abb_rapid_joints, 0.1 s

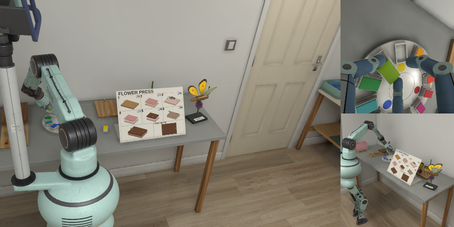R joints -28 55 77 122 -38 -15, 642 212 76, 48 -30 -82, -10 -95 28, 41, tips 0 -31 146, 21 12 145, -26 16 147. Torso joints 309. Base. Camera -1009 -97 1113, 81 -22 -54, -19 -98 12
MoveAbsJ [-28.0,55.3,77.4,122.4,-38.2,-15.3], vmax, fine, tool0;
g_MoveTo 41.2;
Set_thumb [0.0,-30.8,146.4];
Set_index [21.3,12.4,144.8];
Set_middle [-25.6,16.2,146.7];
Set_torso [309.2];
Set_base [0.0,0.0,0.0];

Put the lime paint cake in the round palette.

MoveAbsJ [-27.8,57.3,75.4,121.7,-38.1,-14.7], vmax, fine, tool0;
g_MoveTo 26.1;
Set_thumb [0.0,-25.5,145.5];
Set_index [21.0,12.3,144.7];
Set_middle [-21.3,9.5,144.6];
Set_base [0.0,0.1,0.0];
